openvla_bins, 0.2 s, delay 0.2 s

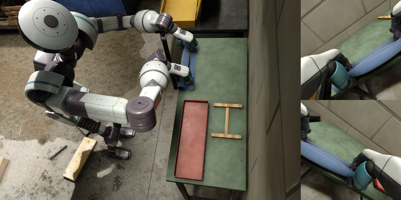R 196 -116 1609, 23 50 84, 96 5 -29, 20, tips 22 39 152, 30 77 153, 6 81 154. L 236 -325 1722, 22 49 84, -96 -4 28, 19, tips 22 -40 152, 30 -79 154, 6 -80 154. Base. Camera 2190, -21 -49 -85

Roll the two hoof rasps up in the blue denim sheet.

128 128 128 127 129 128 1 128 130 128 128 126 127 128 127 128 128 128 128 128 128 128 1 128 126 127 128 130 128 128 130 127 128 128 128
